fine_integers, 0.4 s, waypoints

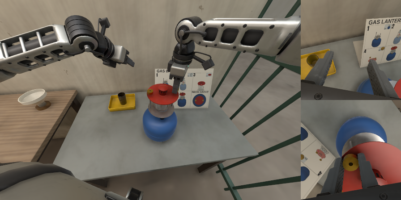R 477 17 340, 0 0 -100, -99 14 0, 25. L 507 259 410, 75 -6 -66, -9 -100 0, 59. Base. Head 17 45. Camera 118 24 610, 68 20 -71, 29 -96 0
47722,1689,34016,20588,-23717,34,2496,50726,25913,40999,28299,-1219,12796,5942,0,0,0,2929,7841

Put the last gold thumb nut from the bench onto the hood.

47714,1689,34025,22800,-21600,37,3496,50729,25907,41001,28298,-1222,12798,5942,-7,1,1,2907,7826
